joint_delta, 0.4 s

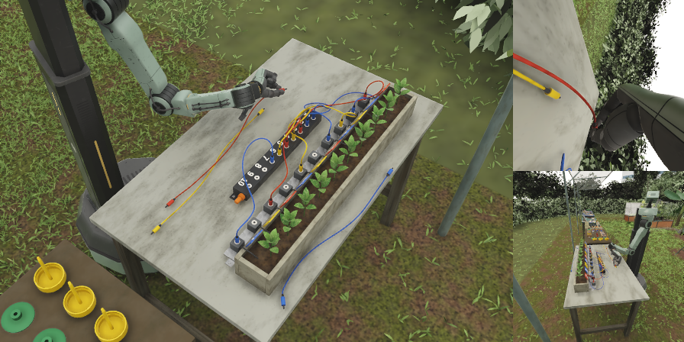R joints 57 18 100 66 -97 -131, 556 -325 889, 83 -19 -52, 24 97 1, 0, tips 20 44 148, 21 70 150, 9 53 77, -13 51 68. Torso joints 552. Base. Camera -380 -1541 2270, 36 52 -77, 83 -56 0

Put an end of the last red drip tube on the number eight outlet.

R488389720332628727500t501511496i502489496m500501499r500500499 B500500500
